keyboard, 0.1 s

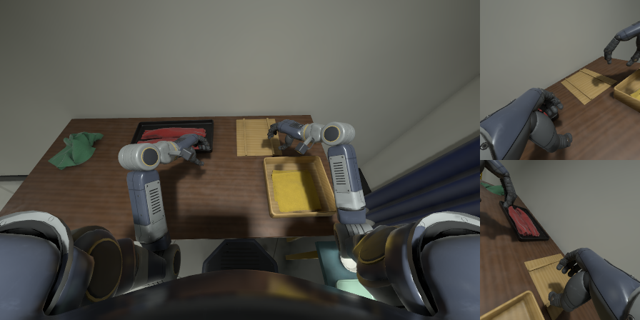R 145 506 413, -25 96 15, -59 -27 76, 46, tips 15 17 124, 21 77 125, 4 78 125, -13 77 122, -27 80 110. L -136 492 338, 34 94 8, -17 15 -97, 51, tips 15 -14 124, 21 -79 126, 4 -80 125, -12 -80 121, -27 -82 110. Base. Head 0 57. Camera 673, 0 84 54, 100 0 0

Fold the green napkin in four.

R> a4 w1 e1 L> a7 w2 q1 l1
